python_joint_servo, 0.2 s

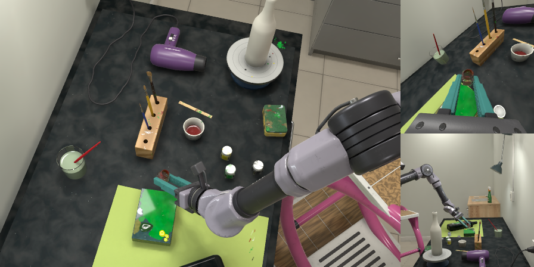R joints -88 66 -11 92 -103 46 -11, 522 542 105, 79 20 -58, -4 -92 -39, 27. Camera 136 761 1190, 37 -30 -88, -55 -83 6
arm.servo_j([-1.530, 1.147, -0.200, 1.614, -1.800, 0.810, -0.186])
arm.gripper.move(0.027)

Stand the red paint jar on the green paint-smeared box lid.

arm.servo_j([-1.566, 1.154, -0.218, 1.605, -1.851, 0.750, -0.356])
arm.gripper.move(0.000)
